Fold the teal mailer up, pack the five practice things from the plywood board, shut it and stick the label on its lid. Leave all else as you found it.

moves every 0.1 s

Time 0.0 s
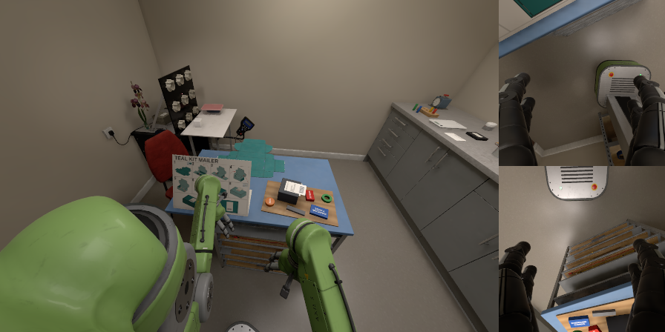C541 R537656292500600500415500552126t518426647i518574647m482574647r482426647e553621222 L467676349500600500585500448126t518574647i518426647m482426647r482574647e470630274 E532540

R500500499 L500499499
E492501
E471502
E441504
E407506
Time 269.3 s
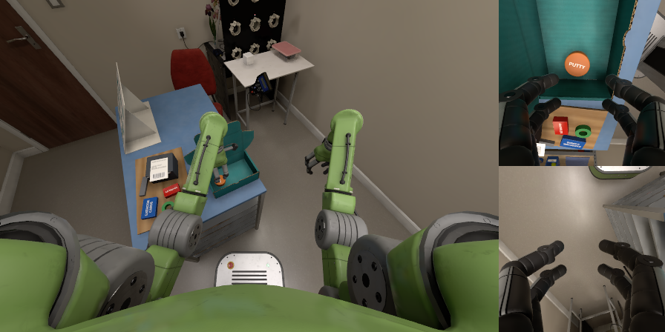C557 R576652342500600500400500498043t518470646i518530646m482530646r482470646e561612270 L470655338489599495548501412059t519537647i518462647m482463646r482537646e462610268 E500557

hold
hold
L500499498
hold
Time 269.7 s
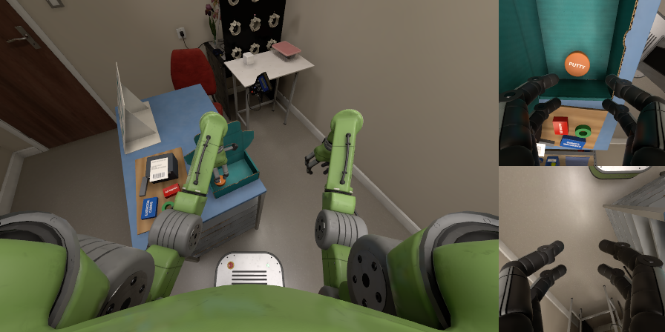C557 R576652342500600500400500498043t518470646i518530646m482530646r482470646e561612269 L470655338489599494548500412059t519537647i518462647m482463646r482537646e462610268 E500557

L501499498
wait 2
L499500499
B500500501
B501496508
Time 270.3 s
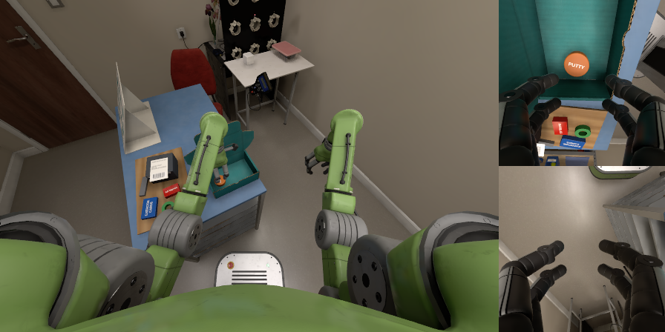C557 R576652342500600500400500498043t518470646i518530646m482530646r482470646e561612269 L470655338489599494548500412059t519537647i518462647m482463646r482537646e462610268 E500557

B502490521
B503482537
B504476552
B506471563
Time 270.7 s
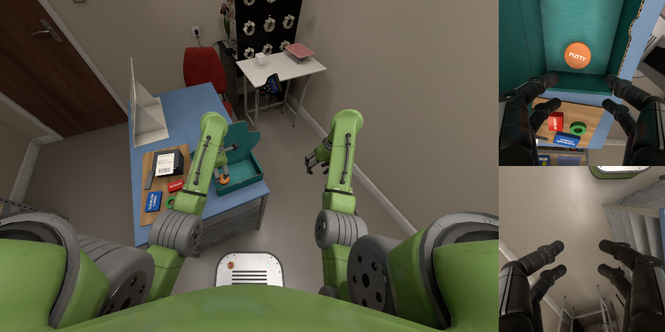C557 R577652342500600500400500498043t518470646i518530646m482530646r482470646e562612270 L471656338489599494548500412059t519537647i518462647m482463646r482537646e463610268 E500557

B507467571
B508465575
B507465576
B507467573
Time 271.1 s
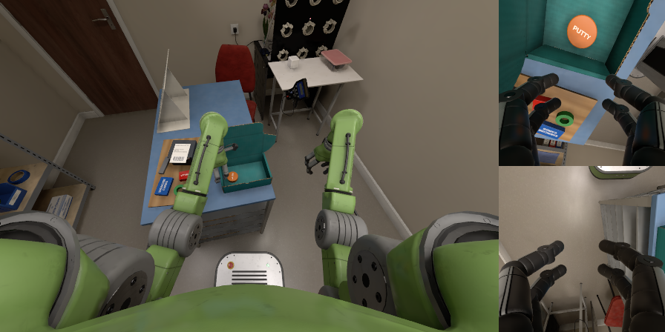C557 R576652342500600500400500498043t518470646i518530646m482530646r482470646e560612270 L470655338489599494548500412059t519537647i518462647m482463646r482537646e461610268 E500557

B506470567
B506474557
B504480543
B502487528
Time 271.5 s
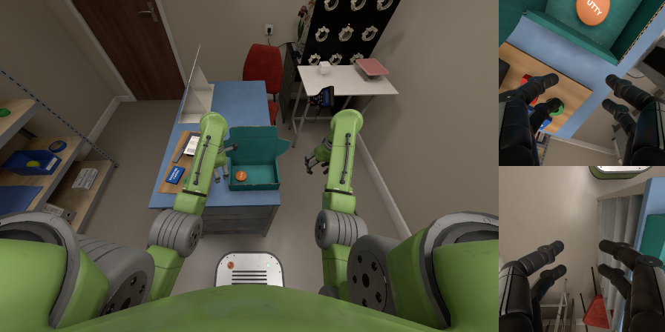C557 R576652342500600500400500498043t518470646i518530646m482530646r482470646e560612270 L470655338489599494548500412059t519537647i518462647m482463646r482537646e461610268 E500557

B501494513
hold
L498499498
hold
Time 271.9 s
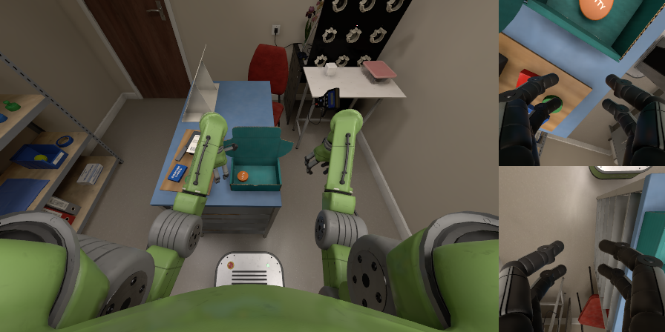C557 R576652342500600500400500498043t518470646i518530646m482530646r482470646e561612269 L470655338489599495548500412059t519537647i518462647m482463646r482537646e462610268 E500557

hold
hold
L494499500500508499500
L486499500500516499500
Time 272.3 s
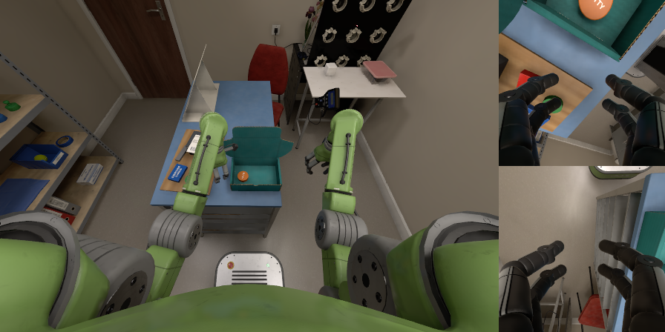C557 R576652342500600500400500498043t518470646i518530646m482530646r482470646e561612269 L469655338489599495545500410059t519537647i518462647m482463646r482537646e461610268 E500557

L481499500500520498500
L481500501499520498500
L482499501499520498500
L482499501500520499500
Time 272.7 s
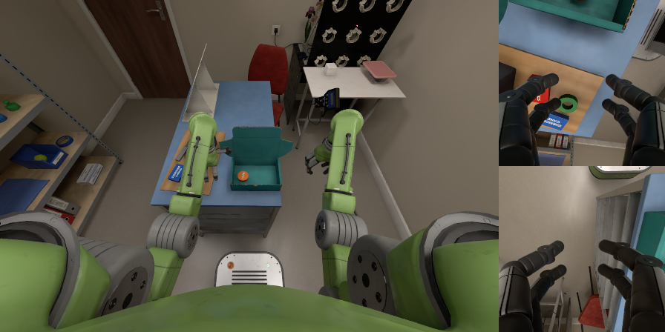C557 R576652342500600500400500498043t518470646i518530646m482530646r482470646e561612270 L463655339491600497517498402059t519537647i518462647m482463646r482537646e460613267 E500557

L482499501500519499500
L483499501500519498500e495501499
L483499501499520498500
L482499500499520499500
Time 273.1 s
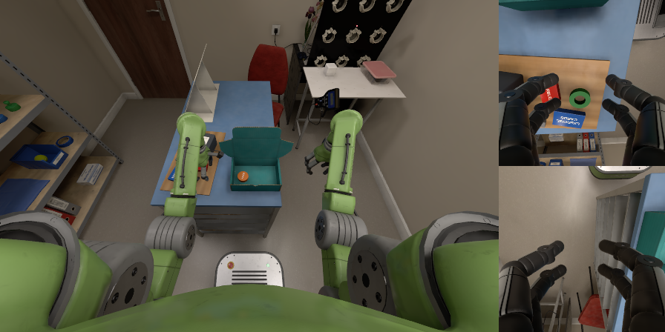C557 R576653342500600500400500498043t518470646i518530646m482530646r482470646e561612269 L455656340493600499489498401059t519537647i518462647m482463646r482537646e457615266 E500557

L482499501500520499500e495500500
Re500498501 L482499501500520498500e495500501
L482499501500520498500e495498501
L482499501500520499500
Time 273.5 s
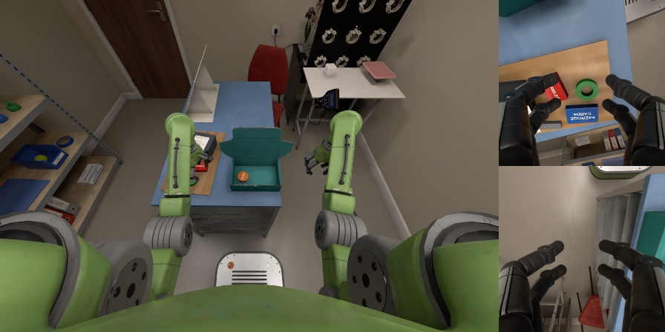C557 R576653342500600500400500498043t518470646i518530646m482530646r482470646e561612269 L448656340496600500462498408059t519537647i518462647m482463646r482537646e455616267 E500557

L483499501500520499500
L483500501499519498500e494500505
L482498502500519498500e494498505
L482499501500520499500e494499505
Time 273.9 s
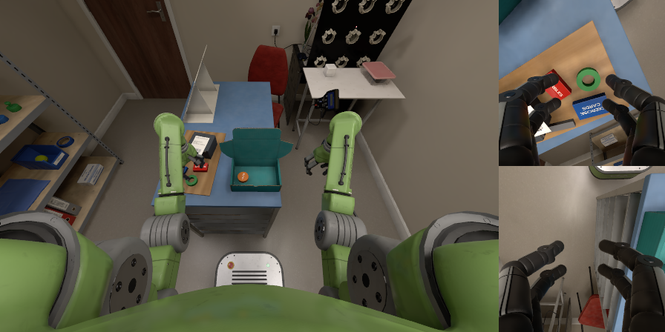C557 R576654342500600500400500498043t518470646i518530646m482530646r482470646e561613269 L441657341498600500438499422059t519537647i518462647m482463646r482537646e453616268 E500557

L483499500500520499500e494499504
L484499501500518499500e494498506
L490499500500512499500
L496499499
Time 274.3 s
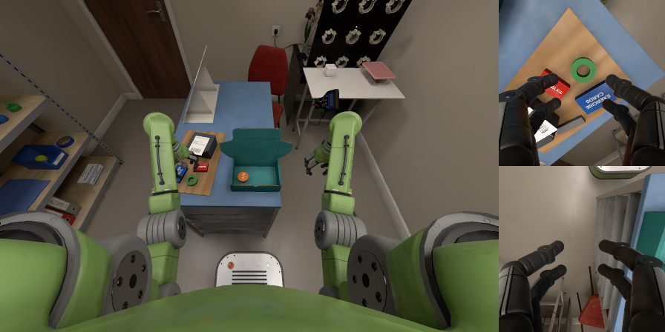C557 R576654342500600500400500498043t518470646i518530646m482530646r482470646e561613269 L435657342500600500421500439059t519537647i518462647m482463646r482537646e451616269 E500557

hold
L500499499
L500503499
L499520500500502500500
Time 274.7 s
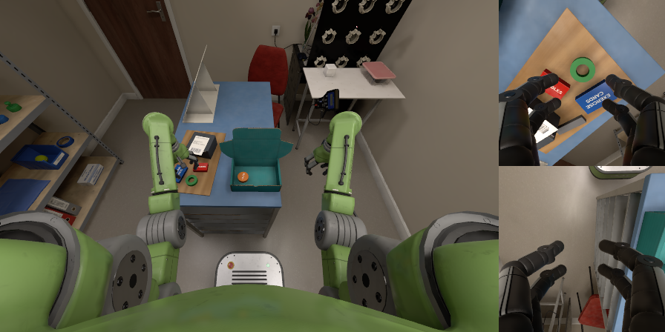C557 R576654342500600500400500498043t518470646i518530646m482530646r482470646e561613269 L435657342500600500420500440059t519537647i518462647m482463646r482537646e450616269 E500557

L498537500500505500500
L498545499
L499542499
L500536499501501500500
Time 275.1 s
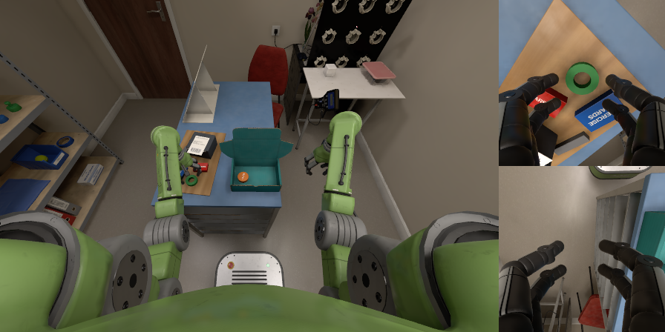C557 R576654342500600500400500498043t518470646i518530646m482530646r482470646e561613269 L434673342500600499418500443059t519537647i518462647m482463646r482537646e451624268 E500557

L500530499
L500517499
hold
hold
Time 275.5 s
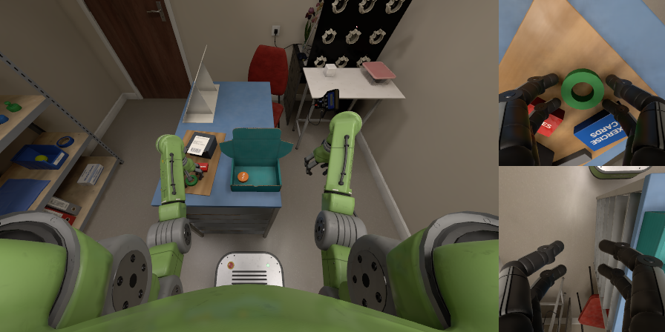C557 R576654342500600500400500498043t518470646i518530646m482530646r482470646e561613269 L434681342500600500417500444059t519537647i518462647m482463646r482537646e451628267 E500557

Lt499497500i500503500m500503501r500497501
Lt499491500i500509500m500508501r500492501
Lt500488500i500512500m500512500r500488500
Lt500488500i500512500m500512500r500488500
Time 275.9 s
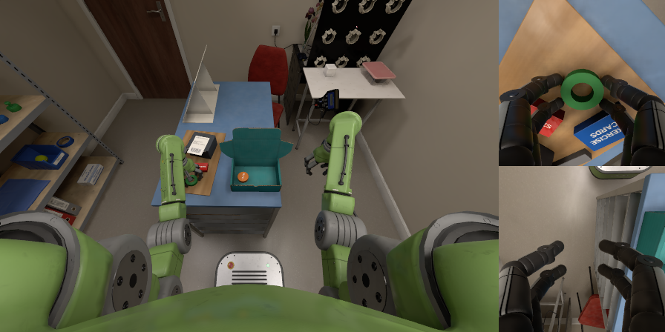C557 R576654342500600500400500498043t518470646i518530646m482530646r482470646e561613269 L434681342500600500417500444045t518530647i518469647m482470647r482531647e451628267 E500557

Lt500494500i500509500m500512500r500487500
Lt500494498i500509497m500507498r500494498
Lt500489496i500516495m500513495r500490496
Lt500487496i500518494m500515494r500488495
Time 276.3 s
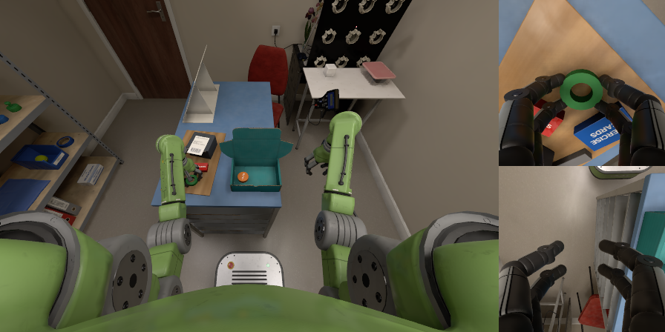C557 R576654342500600500400500498043t518470646i518530646m482530646r482470646e561613269 L434681342500600500417500444041t519529647i518472647m482474647r482524646e451628267 E500557

L500496499t500487496i500516495m500514495
L500478499m500513496r500489496
L500459499
L501448499t499487496i500517495m500514496r500488496
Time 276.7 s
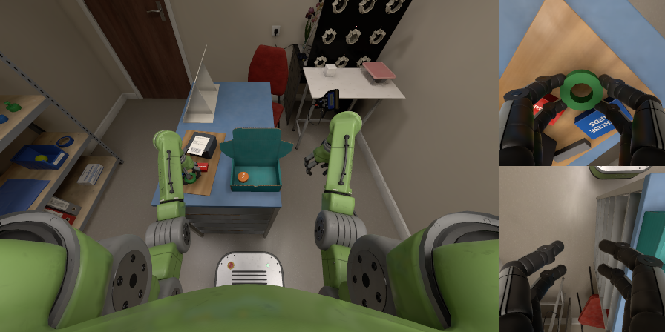C557 R576654342500600500400500498043t518470646i518530646m482530646r482470646e561613269 L434673342500600501417500444040t519528647i518472647m482475646r482523646e451625267 E500557

L502449499499499500500t499485496i500519494m500516495r500486496
L508456500499496500500t499484495i500522493m500519494r500483495
L516466500499493500500t500483494i500523492m500520493r500482494
L526480501500489500500r500483494
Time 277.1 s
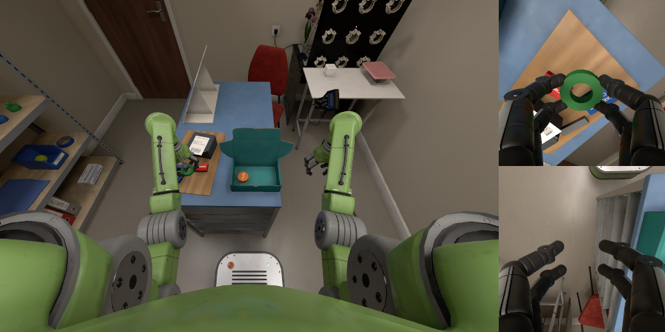C557 R576654342500600500400500498043t518470646i518530646m482530646r482470646e561613269 L438655342500600500420500440039t519528646i518473646m482475646r482523646e451614269 E500557

L533490502500485500500
L539498502500482499500
L541500502500482499500e511498502
L542501501500482499500e511502503
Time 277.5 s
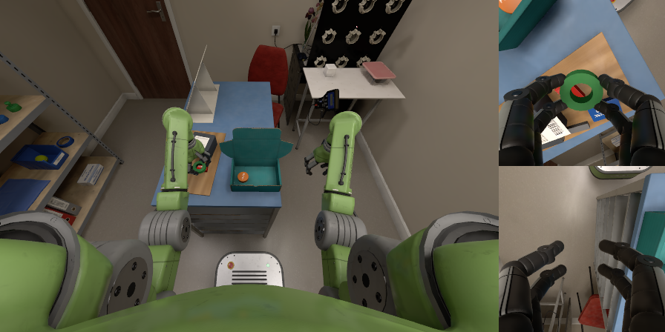C557 R576654342500600500400500498043t518470646i518530646m482530646r482470646e561613269 L452653344500600500436500423039t519527646i518473646m482475646r482523646e455611269 E500557

L541501502500482500500e511500504
L541501502500481500500e512497505
L541501502500481499500e512498506
L541501502500481499500e512500507
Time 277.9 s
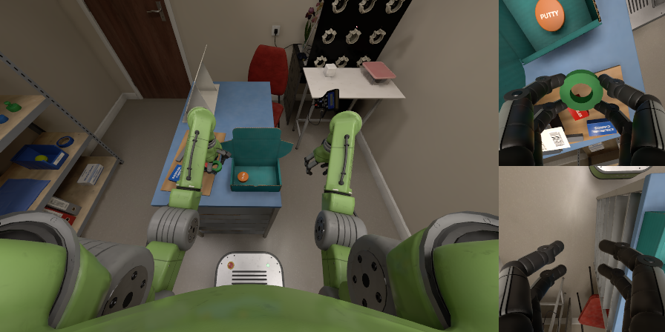C557 R576654342500600500400500498043t518470646i518530646m482530646r482470646e561613269 L469654345499600500458499409039t519527646i518473646m482475646r482523646e460611271 E500557

L541501502500482499500e513498508
L541501502500482499500e514496508
L541501502501482499500
L541501502501481499500
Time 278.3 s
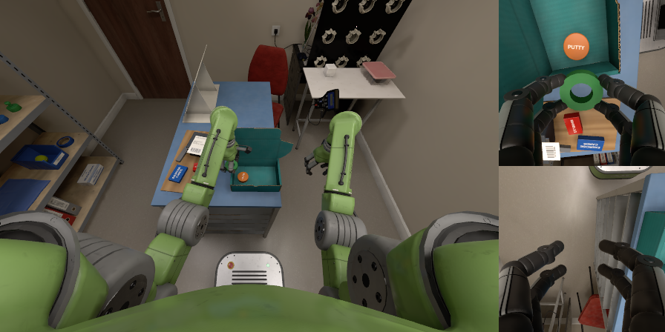C557 R576654342500600500400500498043t518470646i518530646m482530646r482470646e561613269 L486655347500600500484500401039t519527646i518473646m482475646r482523646e466609274 E500557

L538501501500483500500
L525499501500489500500
hold
L500499499501499499500t499486496i501519494m501516495r501487496
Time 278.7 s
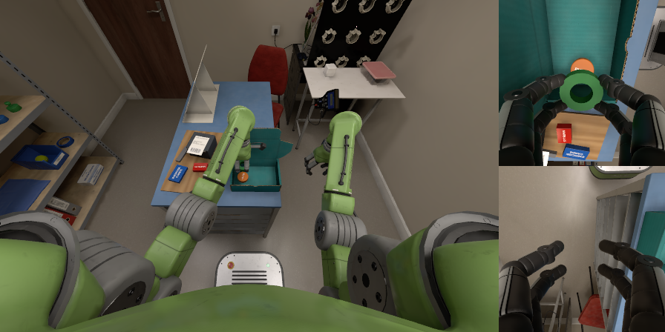C557 R576654342500600500400500498043t518470646i518530646m482530646r482470646e560613269 L497655347499600499500500400039t519527646i518473646m482475646r482523646e470607277 E500557

Lt499488497i501516495m501512496r501490497
Li501516495m501513496r501490497
L499499499i501516495m501513496r501490497
Li501516495m501513496r501490497
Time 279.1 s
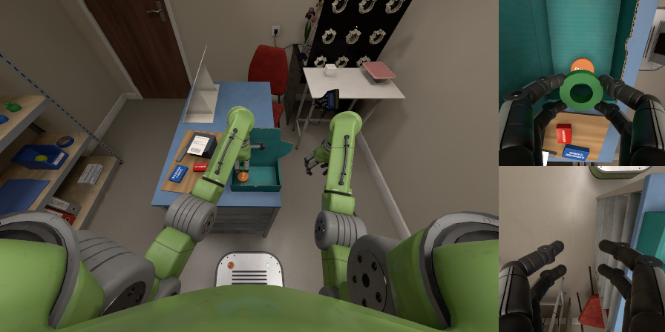C557 R576654342500600500400500498043t518470646i518530646m482530646r482470646e561613269 L497655347500600500500500400039t519528646i518472646m482475646r482523646e470607277 E500557

L499509499i501516495m501513496r501490497
L499527499i501516495m501513496r501490497
L498539498i501516495m501513496r501490497
L498540498t499487496i501517495m501514496r501489497
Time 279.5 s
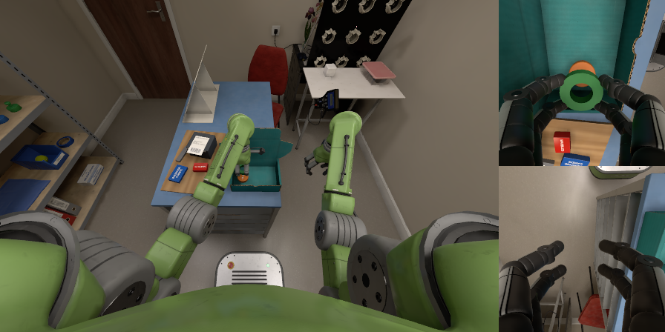C557 R576654342500600500400500498043t518470646i518530646m482530646r482470646e561613269 L497664347499600500500500400039t519528646i518473646m482475646r482523646e469612276 E500557

L499535499t499485495i501519494m501516495r501486496
L499529499t499483495i501522493m501519494r501484495
L500519499t500492498i501511497m501510498r501492498
L499509498t500501500i500500501m500500501r500501500
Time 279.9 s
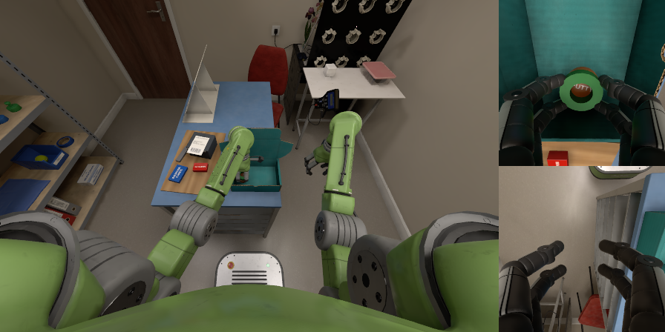C557 R576654342500600500400500498043t518470646i518530646m482530646r482470646e561613269 L497677347499600500500500400039t519528646i518472646m482475646r482523646e469617275 E500557

Lt500501500i500499500m500499500
Lt500502500i500499500m500499500r500502500
Lt500502500i500498499m500498499r500502500
Lt500502500i500498500m500497500r500503500
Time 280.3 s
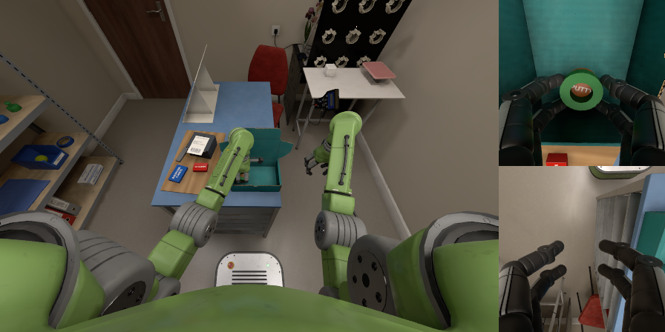C557 R576654342500600500400500498043t518470646i518530646m482530646r482470646e561613269 L497677347500600500500500400044t519531646i518470647m482473646r482526646e469617275 E500557

Lt500509500i500491500m500489500r500512500
Li500490500m500488500r500512500
Lt500506500i500493500m500491500
Lm500496500
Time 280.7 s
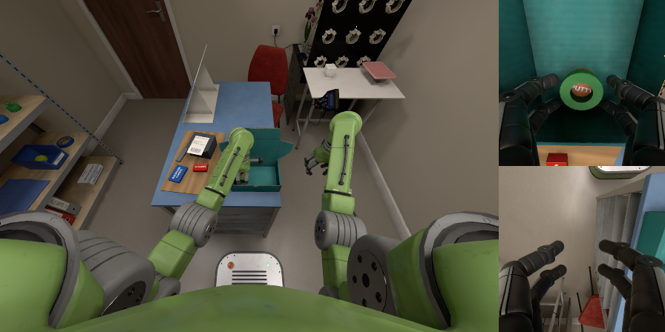C557 R576654342500600500400500498043t518470646i518530646m482530646r482470646e561613269 L496677347500600500500500400061t519539646i518462646m482462646r482537646e469617275 E500557

Lm500499500
hold
L500487499r500501501
L500465499e501489503
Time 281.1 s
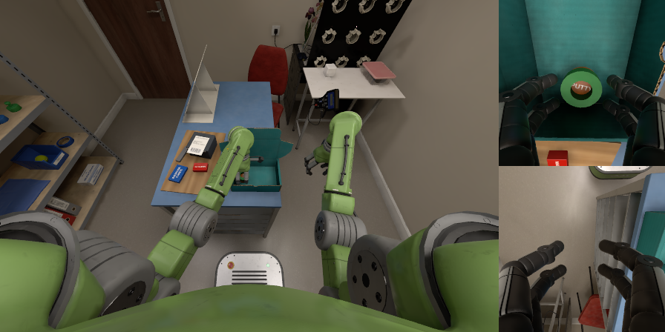C557 R576654342500600500400500498043t518470646i518530646m482530646r482470646e561613269 L497674347500600500500500400062t519539647i518461646m482461646r482539646e469617275 E500557

L499450500500501500500
L496449499500502500500
L490459499499506500500t500506500i500494500m500494500r500506500
L483471500499510500500
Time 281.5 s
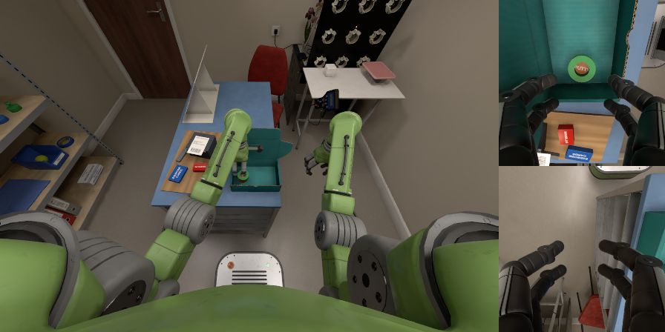C557 R576654342500600500400500498043t518470646i518530646m482530646r482470646e561613269 L494656347500600500494500400067t519542647i518459647m482459646r482541647e469609276 E500557

L477484501499515500500
L472494501500518500500
L469499501500519500500
L469500501500520500500
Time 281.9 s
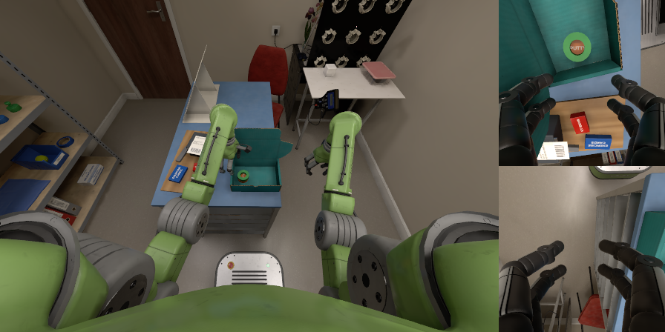C557 R576654342500600500400500498043t518470646i518530646m482530646r482470646e561613269 L483653348501600500470501405073t519545647i518456647m482456646r482545647e465609275 E500557

L469499501500520501500
L469500501500520501500
L469501501499520501500
L469500501500520500500
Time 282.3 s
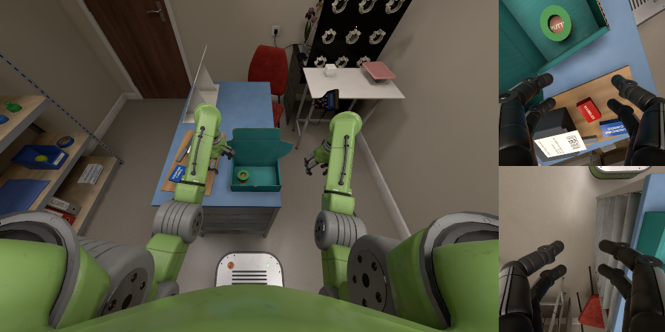C557 R576654342500600500400500498043t518470646i518530646m482530646r482470646e561613269 L470653349500600500444500417073t519545647i518455646m482455646r482545647e461611275 E500557

L469500501500520500500
L469500501500520500500
L469500501500520501500e491500503
L469499501500520501500e491500503
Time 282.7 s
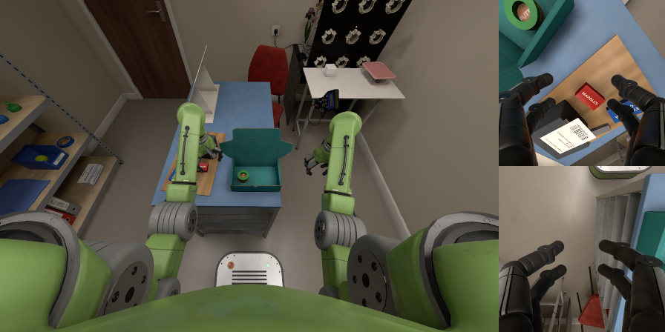C557 R576655342500600500400500498043t518470646i518530646m482530646r482470646e561613269 L458654349500600500423500437073t519545647i518455646m482455646r482545647e457613275 E500557

L469500501500520501500e491500503
L470500501500519500500e491500503
L470500501500519500500e491498503
L469500501501520500500e490498504
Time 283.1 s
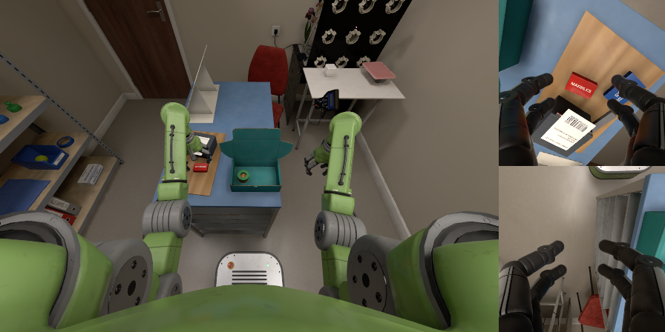C557 R576655342500600500400500498043t518470646i518530646m482530646r482470646e561613269 L446654350501600500408500461073t519545647i518455646m482455646r482545647e453612276 E500557

L469500501501520501500e490500505
L469500500500520501500e490501505
L470499500500520501500e490499506
L470499501500520500500e489498506
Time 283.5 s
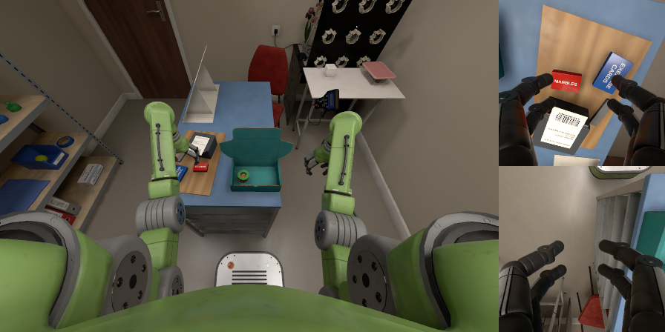C557 R576654342500600500400500498043t518470646i518530646m482530646r482470646e561613269 L433654350500600500401500488073t519545647i518455646m482455646r482545647e449612278 E500557

L470500501500520500500
L470500501501520500500
L469499501501520501500
L469499501500520501500
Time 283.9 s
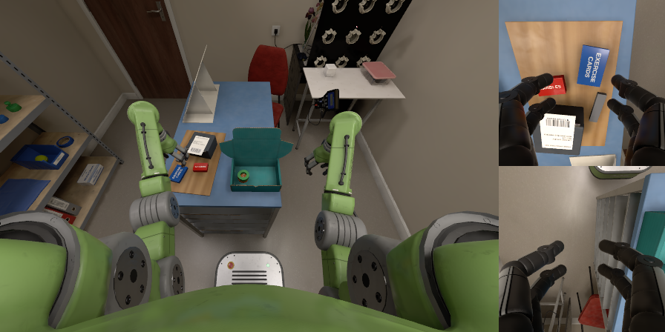C557 R576654342500600500400500498043t518470646i518530646m482530646r482470646e561613269 L420654351500600500401500517073t519545647i518455646m482455646r482545647e444612280 E500557

L476499501500516501500e490499507
Le495498503
hold
L501499498
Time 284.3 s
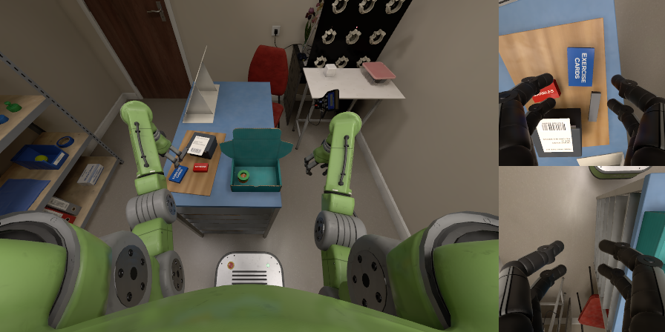C557 R577654342500600500400500498043t518470646i518530646m482530646r482470646e561613269 L416654351500600500404500527073t519545647i518455646m482455646r482545647e442612282 E500557

hold
hold
L501521499
L502542499
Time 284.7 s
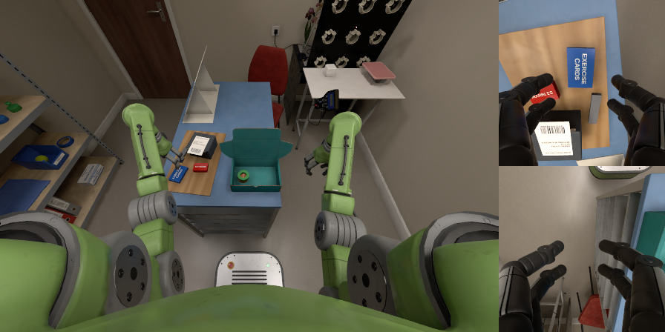C557 R576654342500600500400500498043t518470646i518530646m482530646r482470646e561613269 L416660351500600499404500527073t519545646i518455646m482455646r482545647e442614282 E500557

L502552498
L501547499
L501541498
L500533498
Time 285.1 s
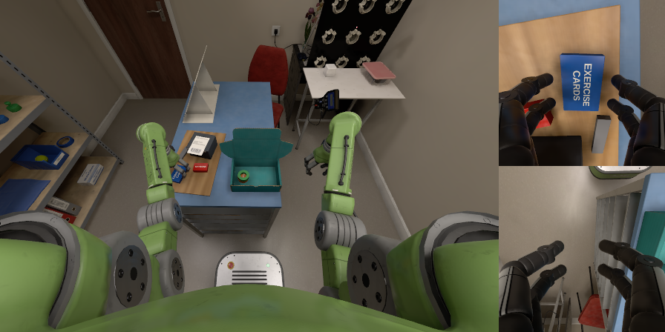C557 R577654342500600500400500498043t518470646i518530646m482530646r482470646e561613269 L416678351500600499404500527073t519545647i518455646m482455646r482545647e443623280 E500557

L500519499
hold
hold
Lt500497500i500503500m500503500r500497500
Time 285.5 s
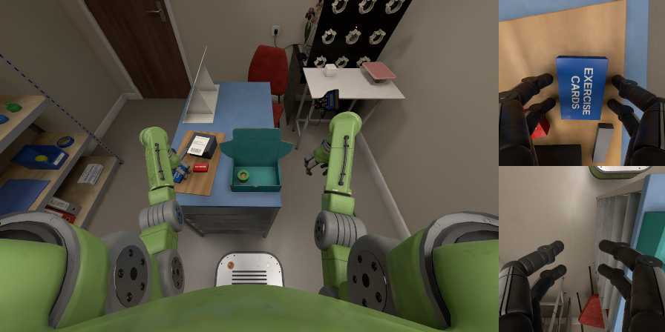C557 R576654342500600500400500498043t518470646i518530646m482530646r482470646e561613269 L416681351500600500404500527073t519545647i518455646m482455646r482545647e443625279 E500557

Lt500491500i500509500m500509500r500492500
Lt500488500i500512500m500512500r500488500
Lt500488500i500512500m500512500r500488500
Lt500488500i500512500m500512500r500488500
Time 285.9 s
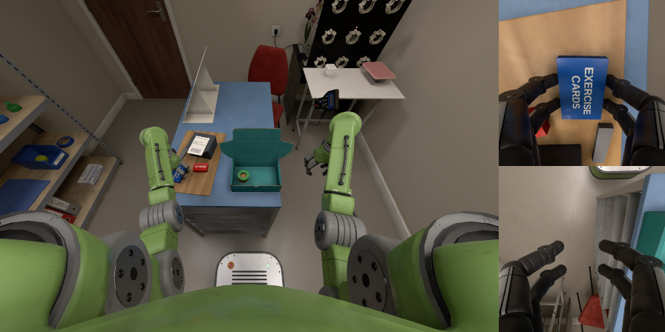C557 R576654342500600500400500498043t518470646i518530646m482530646r482470646e561613269 L416681351500600500404500527054t519535647i518464647m482465647r482536647e443625279 E500557

Lt500499500i500501500m500501500r500496500
Lt500494498i500510498m500509498r500491498
Lt500487496i500519495m500519495r500482495
L500496499t500482495i500526493m500526493r500476493
L500478499
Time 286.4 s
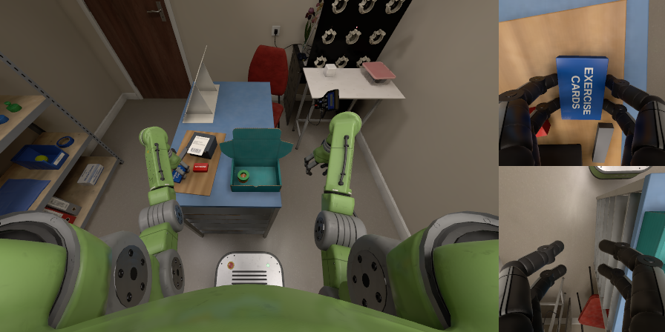C557 R577654342500600500400500498043t518470646i518530646m482530646r482470646e561613269 L416680351500600500404500527052t519534646i518465646m482466646r482534646e443625279 E500557

L500458499
L501447499
L504448498
L511455498500499500500
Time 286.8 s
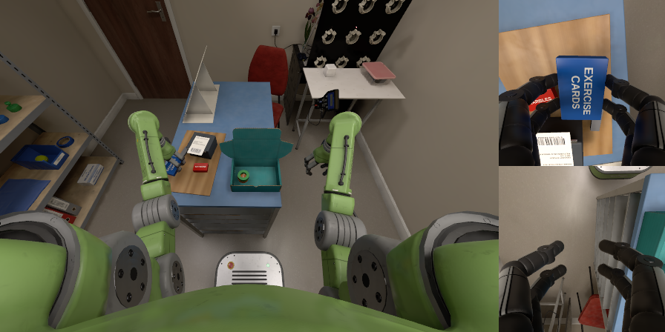C557 R576654342500600500400500498043t518470646i518530646m482530646r482470646e561613269 L417660351499600501404499527052t519534646i518465646m482466646r482534646e443618280 E500557

L521467497500498500500
L534481496499497499500
L545492495499496499500
L552498494499496500500
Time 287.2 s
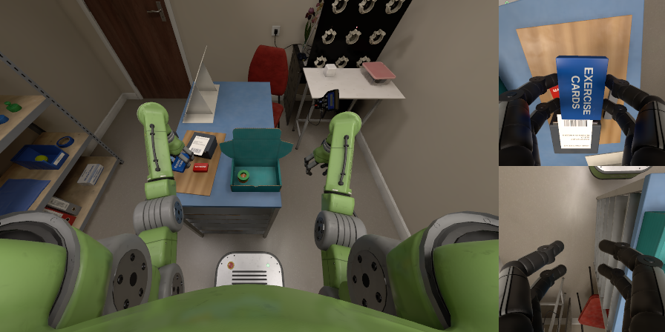C557 R577654342500600500400500498043t518470646i518530646m482530646r482470646e561613269 L432654350499600500403499522052t519534646i518465646m482466646r482534646e448612278 E500557

L554501493500496500500
L554501493500496499500
L554502494500496499500
L554502495499496499500
